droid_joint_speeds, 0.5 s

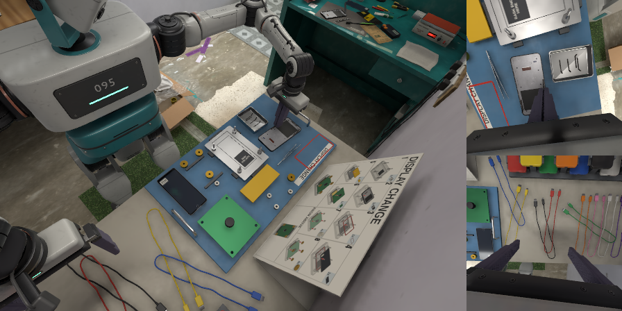R joints 110 46 -87 94 106 -106 51, 460 -241 1059, 0 0 -100, 0 -100 0, 128. L joints 86 88 -85 108 90 -91 -70, 369 467 893, 0 0 -100, -100 1 0, 2. Torso joints 323. Base. Camera 661 -81 1598, -35 39 -85, 65 76 8

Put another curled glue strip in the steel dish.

[0.00, 0.00, 0.00, 0.00, 0.00, 0.00, 0.00, 0.00, 0.08, 0.04, 0.11, 0.09, 0.07, -0.17, 0.06, 1.00, 0.000, 0.000, 0.000, 0.000]
